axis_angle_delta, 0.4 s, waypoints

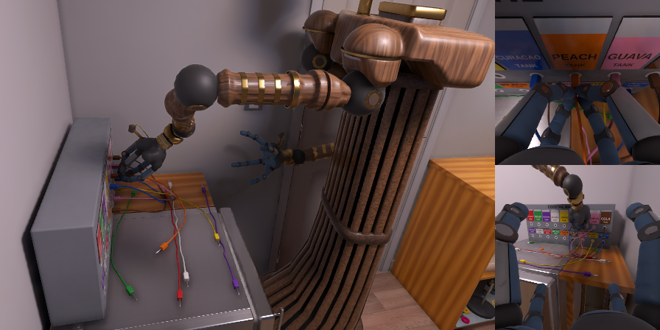R 317 -182 155, 88 45 17, 44 -59 -68, 195, tips 0 -110 179, 109 0 179, 0 109 179, -109 0 179. L 788 19 157, 75 15 -65, 58 -61 54, 6, tips 0 9 176, 11 -8 175, -1 -16 179, -14 -1 178. Base. Camera 485 1170 810, -11 -88 -45, -99 7 10

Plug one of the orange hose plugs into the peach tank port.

right position: 0.2 0.1 -0.1; rotation: 0.09 1.00 -0.03 0.1; thumb: 0.0 0.0 0.0; index: 0.0 0.0 0.0; middle: 0.0 0.0 0.0; ring: 0.0 0.0 0.0
left position: -2.1 -0.1 -0.2; rotation: 0.17 -0.55 0.82 0.5; gripper: 3.0; thumb: 0.0 1.7 0.3; index: 1.6 0.8 0.4; middle: 0.2 -1.1 0.0; ring: -1.2 0.1 0.1
base: 0.1 0.0 0.0
